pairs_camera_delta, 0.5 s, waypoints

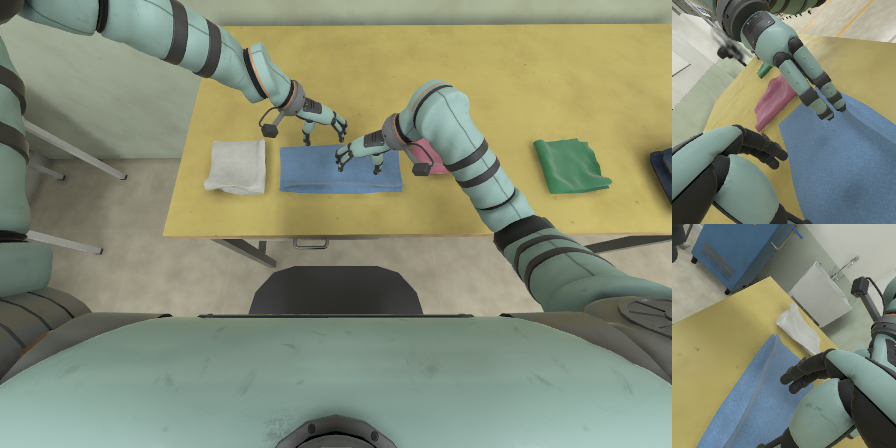R 53 -128 522, -6 30 95, -99 -14 -2, 70, tips 12 -2 104, 18 80 105, 3 80 105. L -28 -207 550, 6 31 95, -99 15 2, 70, tips 13 2 104, 18 -80 105, 4 -81 105. Base. Head 0 63. Camera 1324, 0 -32 -95

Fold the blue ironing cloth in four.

R: position x=-40 y=+3 z=+35 rotation rx=-0.5 ry=+0.0 rz=-7.5 grip=+1 thumb thumb_x=+0 thumb_y=+0 thumb_z=+0 index index_x=+0 index_y=+0 index_z=+0 middle middle_x=+0 middle_y=+0 middle_z=+0 | L: position x=+38 y=-1 z=+36 rotation rx=-0.5 ry=+0.1 rz=+7.9 grip=+1 thumb thumb_x=+0 thumb_y=+0 thumb_z=+0 index index_x=+0 index_y=+0 index_z=+0 middle middle_x=+0 middle_y=+0 middle_z=+0 | base forward=+0 left=+0 turn_left=+0.0 | head pan=+0.0 tilt=-0.1
